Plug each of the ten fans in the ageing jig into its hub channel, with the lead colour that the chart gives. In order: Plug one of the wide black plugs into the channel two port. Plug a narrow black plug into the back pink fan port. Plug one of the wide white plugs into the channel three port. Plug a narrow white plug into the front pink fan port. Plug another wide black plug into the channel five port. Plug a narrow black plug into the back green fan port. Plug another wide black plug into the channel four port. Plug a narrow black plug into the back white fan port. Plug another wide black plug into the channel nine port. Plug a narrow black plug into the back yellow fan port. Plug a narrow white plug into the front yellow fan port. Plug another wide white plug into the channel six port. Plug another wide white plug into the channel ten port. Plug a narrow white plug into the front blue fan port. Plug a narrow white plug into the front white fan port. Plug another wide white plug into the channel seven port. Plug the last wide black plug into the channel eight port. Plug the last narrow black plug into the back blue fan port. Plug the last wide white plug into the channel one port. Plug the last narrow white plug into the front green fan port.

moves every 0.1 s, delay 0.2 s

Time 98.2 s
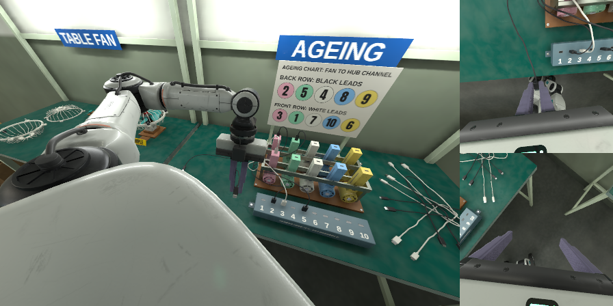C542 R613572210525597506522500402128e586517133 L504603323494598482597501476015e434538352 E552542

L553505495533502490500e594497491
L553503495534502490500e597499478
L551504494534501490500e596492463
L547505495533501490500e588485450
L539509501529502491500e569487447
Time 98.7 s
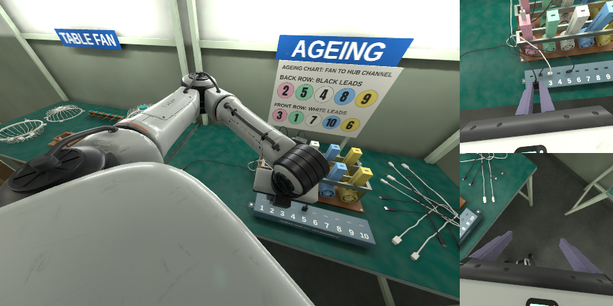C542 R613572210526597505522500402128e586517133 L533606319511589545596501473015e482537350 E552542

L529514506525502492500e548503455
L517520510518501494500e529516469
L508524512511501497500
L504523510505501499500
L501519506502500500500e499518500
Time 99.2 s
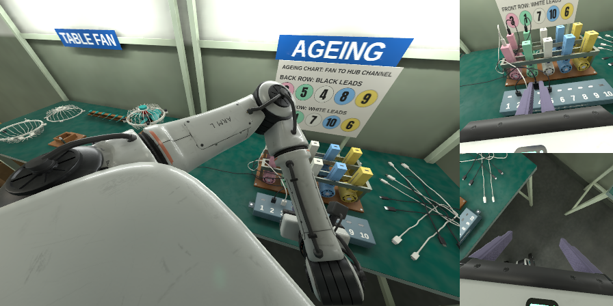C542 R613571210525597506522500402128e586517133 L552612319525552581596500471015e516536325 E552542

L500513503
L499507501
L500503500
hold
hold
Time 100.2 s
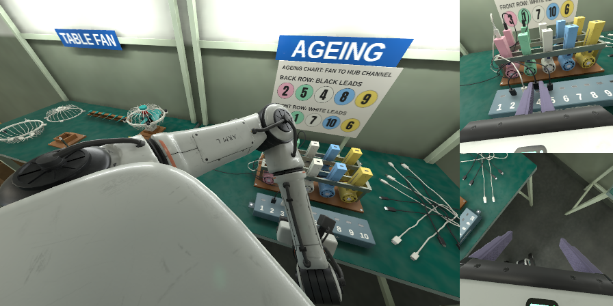C542 R613572210525597506522500402128e586517133 L553622322525548584596500471015e517545323 E552542

L500510500
L500512500
L500514500
hold
hold
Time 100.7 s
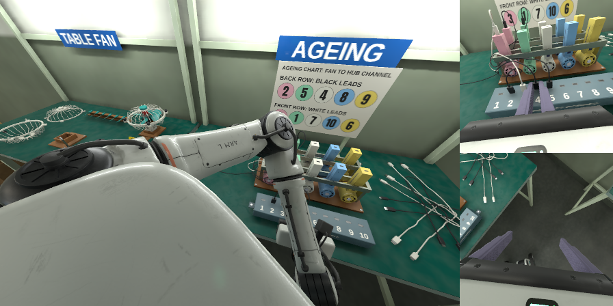C542 R613572210526597506522500402128e586517133 L554626323526546585596500471015e518548322 E552542

L500507501
L500503501
L500500501
L500498500
L500497500499500500500
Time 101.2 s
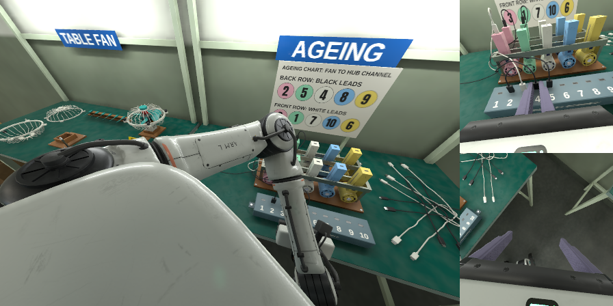C542 R613572210525597506522500402128e586517133 L554626323526546585596500471015e518548322 E552542

hold
hold
L500497500501500500513
hold
hold
hold
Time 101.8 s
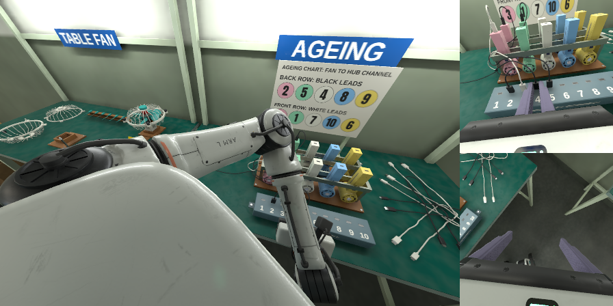C542 R613572210525597506522500402128e586517133 L553626322526549583596500470015e517547323 E552542

hold
hold
L498501497
L497498493
L496491487e505494495
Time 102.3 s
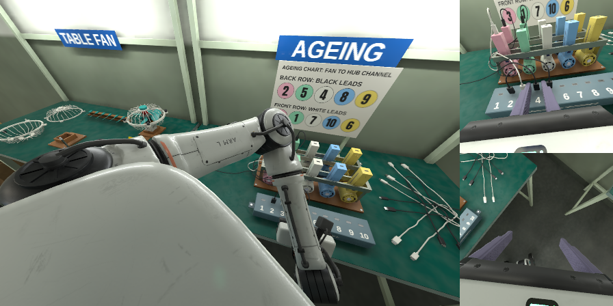C542 R613572210525597506522500402128e586517133 L554625323526548584596500471028e517547323 E552542

L495482481498501500500
L493476479494503502500
L492473482488506504500
L488477489482509507500
L483485496477512511500
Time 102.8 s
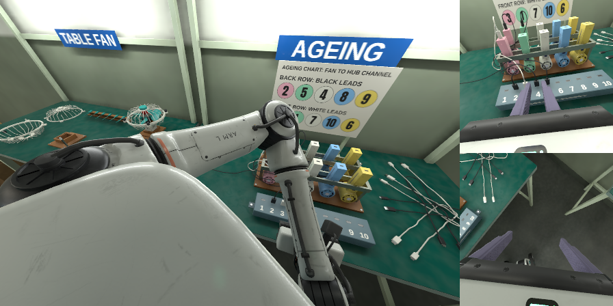C542 R613572210525597506522500402128e586517133 L550616314528555579594500467028e518543322 E552542

L476493502474514514500e434470552
L468500506472515516500e418477548
L463503508473515517500e411487539
L461503509475515518500e417495526
L459502511478517518500
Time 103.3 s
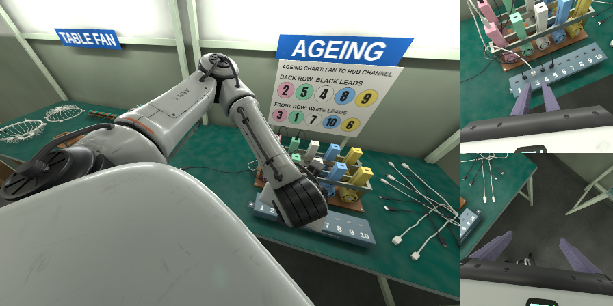C542 R613571210525597506522500402128e586517133 L537610313524589538583501444028e489526346 E552542

L456502514483519516500
L451501517487520515500
L447500519489522515500
L446501522490523518500
L448502525490522522500
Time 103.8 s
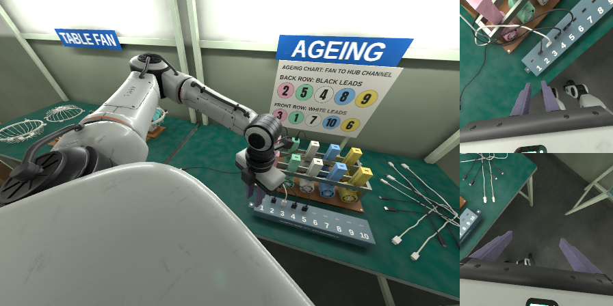C542 R613572210525597506522500402128e586517133 L512611321500600500558500418028e449528354 E552542

L451502529490521526500e508499501
L456503535492521529500e524497504
L461504541495520527500e529499504
L464505546497517523500
L466507550500512517500
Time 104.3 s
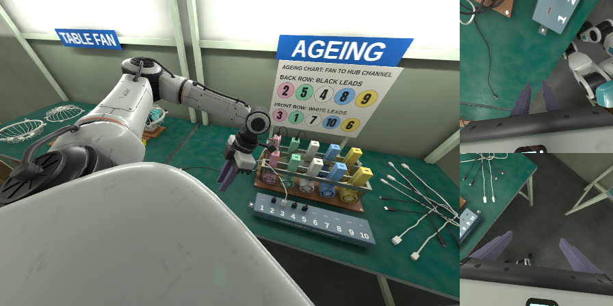C542 R613571210525597506522500402128e586517133 L486612337456589490521499402028e443529353 E552542

L467508551501507511500
L468509552501504506500
L469510553e486502498
L470510549e490502499
L474508544
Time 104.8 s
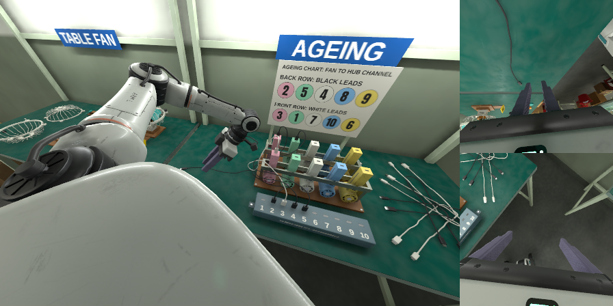C542 R613571210525597506522500402128e586517133 L468616363437577494506498400028e445532354 E552542

L480507535
L487505524
L493502514
hold
L500500502
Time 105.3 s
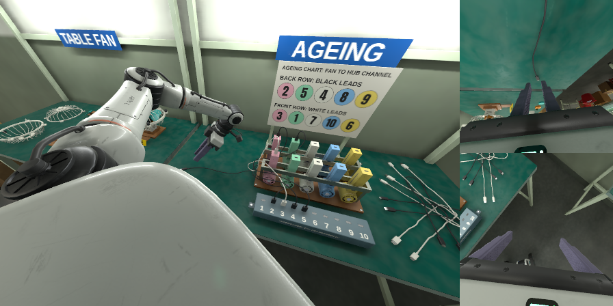C542 R613572210525597506522500402128e586517133 L457621382436577495506499400028e441534353 E552542

hold
hold
L494504499501498500500
L486509497501496500500
L476516495500493500500e484510498
L470522493500491500500
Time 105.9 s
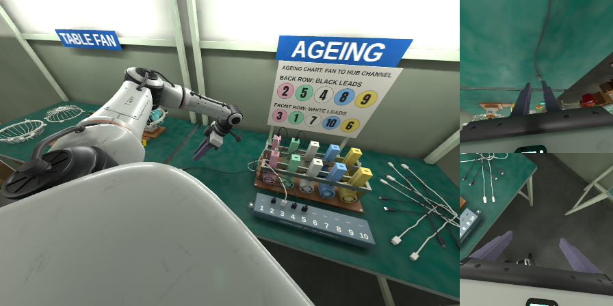C542 R613572210525597506522500402128e586517133 L455622382436577496506500400028e440535353 E552542

L472523494500493500500
L480521496500495500500e492510497
L488519497
L495515499
L499510500
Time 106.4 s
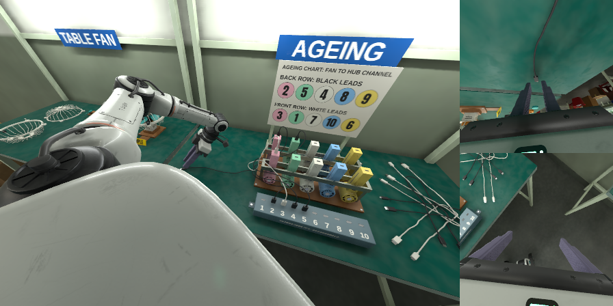C542 R613571210525597506522500402128e586517133 L442632379437577488519500402028e433540351 E552542

L500505500
L500502500
L500501500
hold
hold
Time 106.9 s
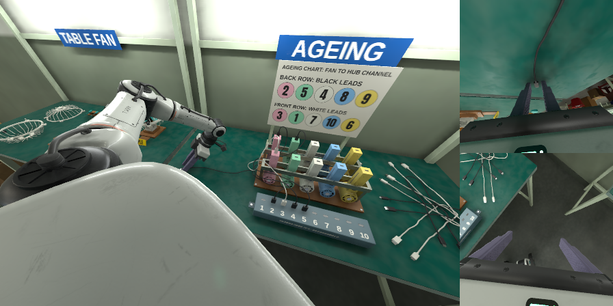C542 R613571210525597506522500402128e586517133 L441637379437577487520500402028e434541351 E552542

L500500500500500500472
hold
hold
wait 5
L500495500
L501489500500499499500
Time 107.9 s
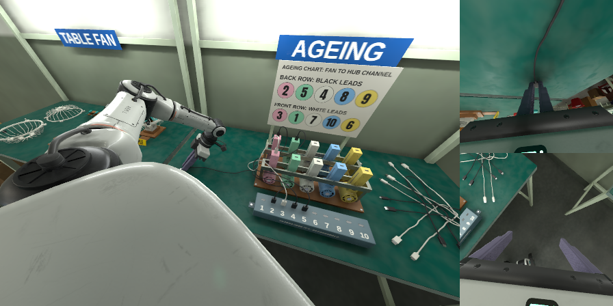C542 R613571210525597506522500402128e586517133 L441637379437577487520500402011e434542351 E552542

L505480499500498497500
L510472498501497495500
L520465497502494492500
L531462496503491489500
L541462495504490487500
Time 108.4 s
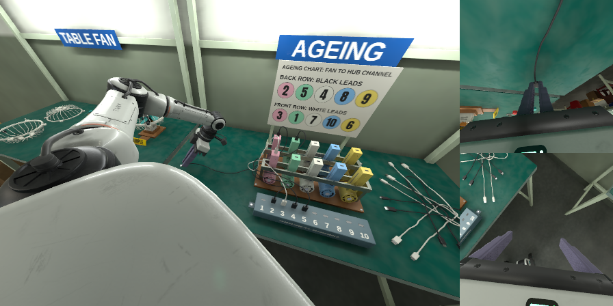C542 R613571210525597506522500402128e586517133 L443629379441580487522500402011e429539350 E552542

L548462494504489486500
L551461495505489485500
L552462495506488484500
L552462495507488485500
L552461496508489485500
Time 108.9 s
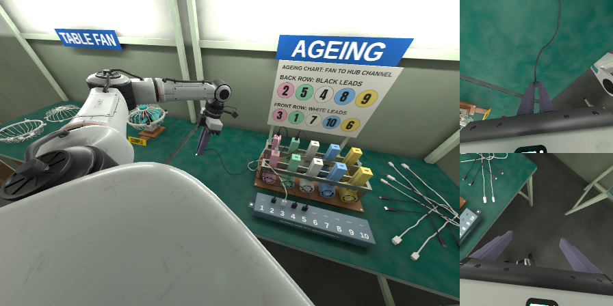C542 R613571210525597506522500402128e586517133 L466607376466593486540501408011e424535348 E552542

L551460497509489485500e508486502
L551461497509489486500e508487502
L551462497510489486500e512487503
L552465498511488487500e516488504
L554471498511488487500e518488504
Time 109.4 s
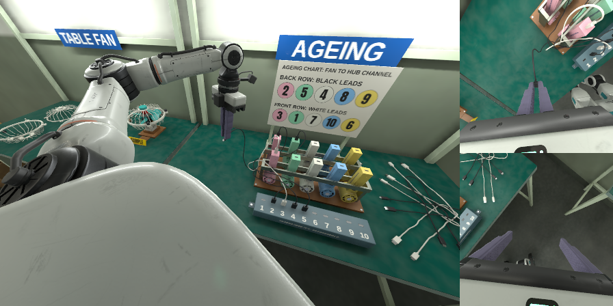C542 R613571210525597506522500402128e586517133 L495585374496600498560501420011e428529349 E552542

L556481498511489487500
L560491498512489488500
L562499497513489489500
L563502497514489489500
L563504497515489489500
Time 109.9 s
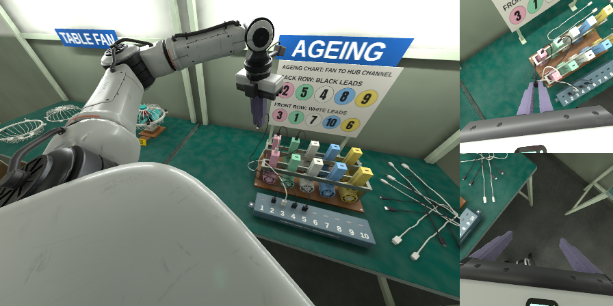C542 R613571210525597506522500402128e586517133 L526572373517596521576500435012e441522352 E552542

L562504498515489490500e553491497
L561504498515489491500
L559504499515489492500
L555507500515489493500
L545512504515491493500
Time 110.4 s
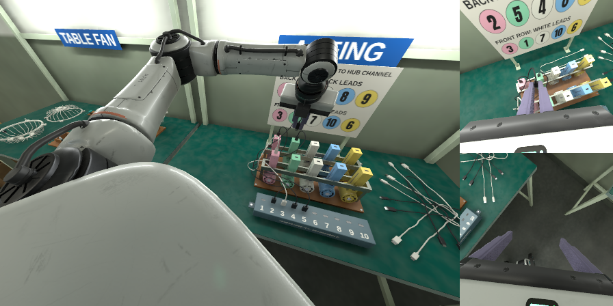C542 R613572210526597506522500402128e586517133 L561573371526582551589501454012e469518351 E552542

L533517507513493495500e540510483
L519523511509495497500
L509526512506496498500
L502525511
L501520507
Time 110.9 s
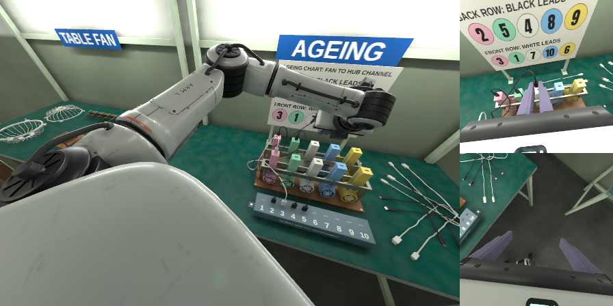C542 R613571210525597506522500402128e586517133 L583581373523565572595500469012e495523342 E552542

L500513504
L499507501
L499503500
hold
hold
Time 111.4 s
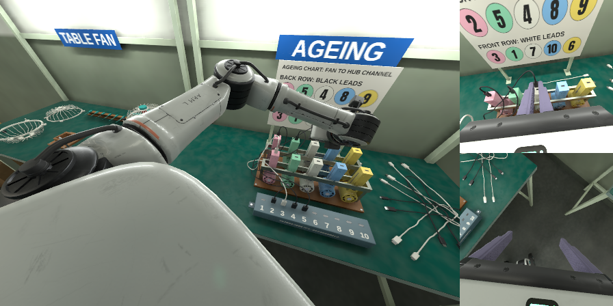C542 R613571210525597506522500402128e586517133 L584590376523563574596500471012e497528342 E552542

hold
L501502500
L502505500
L502507500
L501508500
L500509500
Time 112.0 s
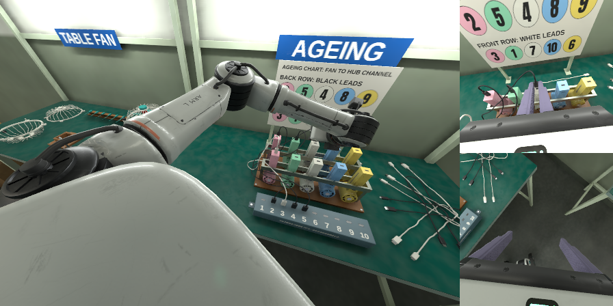C542 R613571210525597506522500402128e586517133 L584591376523563574596500471012e498529341 E552542

L500511500
L500513501
L500515501
L499515501e502501499
Le502500499
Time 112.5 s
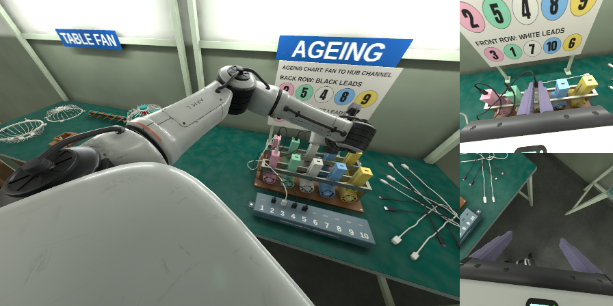C542 R613571210526597506522500402128e586517133 L585594376523562575596500471012e499531342 E552542

L499507500
L499502500
L499499500498500501500
L499497500
L499496500
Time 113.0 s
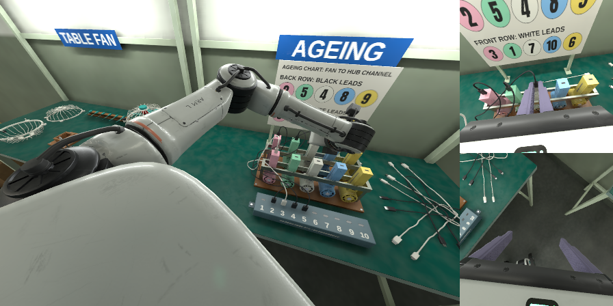C542 R613571210525597506522500402128e586517133 L584594376523562575596500470012e498530341 E552542

hold
hold
L499496500501499500517
hold
hold
hold
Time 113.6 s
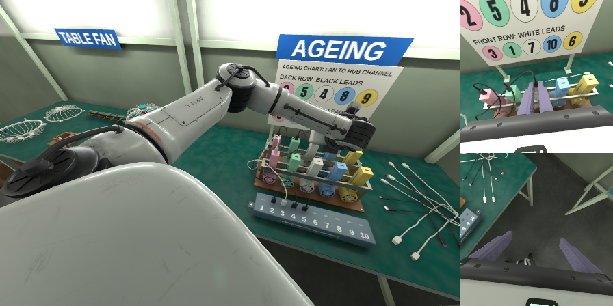C542 R613571210525597506522500402128e586517133 L584594376523563574596500471012e498530341 E552542

hold
hold
L500498498
L499495494
L497489487
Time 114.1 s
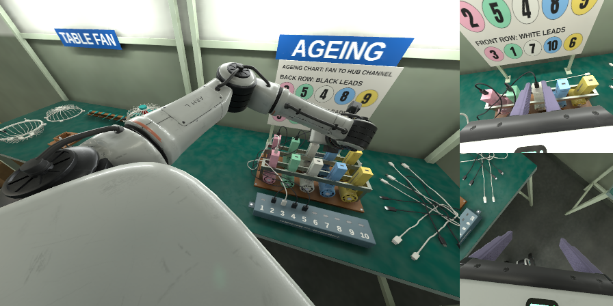C542 R613571210525597506522500402128e586517133 L584593376522563575596500471029e498530341 E552542

L494483480499500500500
L490477476498501500500
L486472475496501501500
L479472478493502503500e483479506
L469477482491503504500e471480511
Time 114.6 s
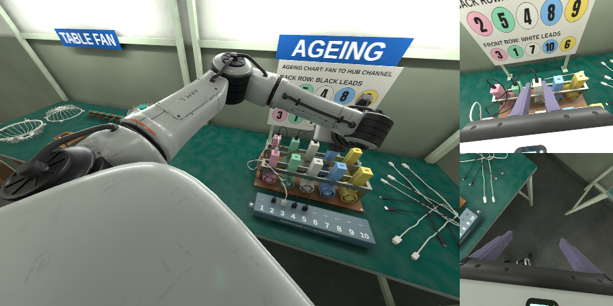C542 R613571210525597506522500402128e586517133 L580584366523564573595500470029e496525342 E552542

L458484487489503504500e461487515
L449492491487503505500e452493517
L444496493487503505500e447496515
L442497492487503506500
L441497492486503506500
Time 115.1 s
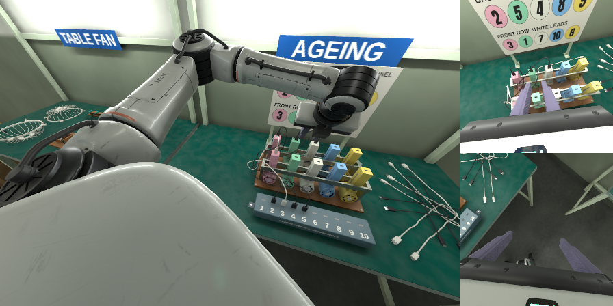C542 R613572210525597506522500402128e586517133 L559575358523578558593500464029e478517348 E552542

L441497492486504506500
L441497492487504507500
L441496492488503507500
L444496492489503506500
L450497494490502505500
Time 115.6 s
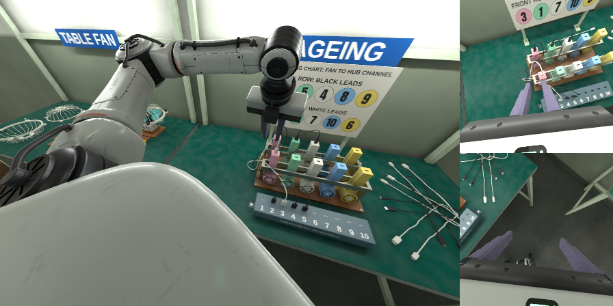C542 R613571210525597506522500402128e586517133 L527572354517592536590500457029e447520352 E552542

L462498496493501504500
L475499497496501503500
L486499498
hold
L499500500
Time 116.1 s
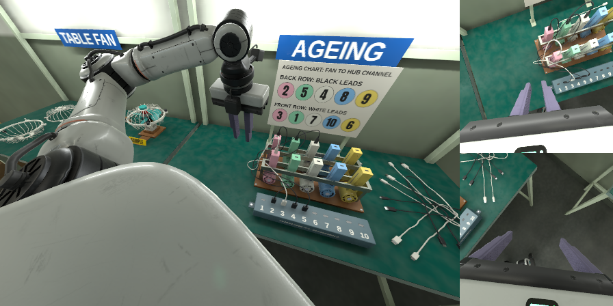C542 R613571210525597506522500402128e586517133 L506571351513596524589500454029e427527348 E552542

hold
hold
B500500501
B500500505
B500500510
B500500515
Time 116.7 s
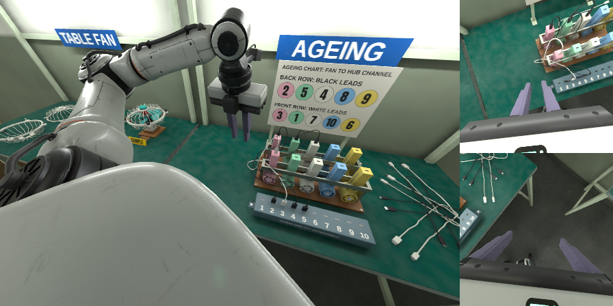C542 R613571210525597506522500402128e586517133 L505571351512596523589500454029e426527348 E552542

B500500520
L499500500 B500500525
R500500501 B500500530
B500500535
B500500540
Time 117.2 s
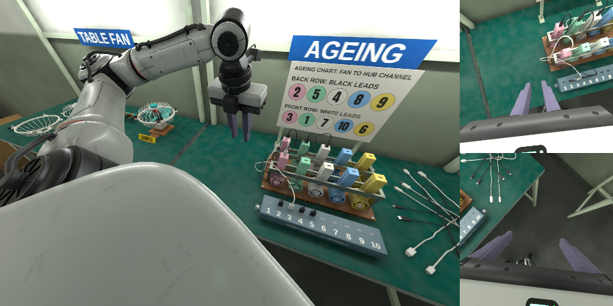C542 R613571210525597506522500402128e586517133 L505571351512597523589500454029e426527348 E552542

B500500545
B500500549
L499500500 B500500552
B500500556
B500500560
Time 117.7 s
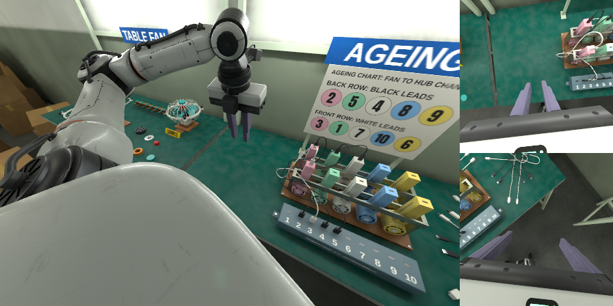C542 R613571211525597506522500402128e586517133 L505571351512596523589500454029e426527348 E552542

R500500501 B500500564
B500500567
B500500570
B500500573
B500500576
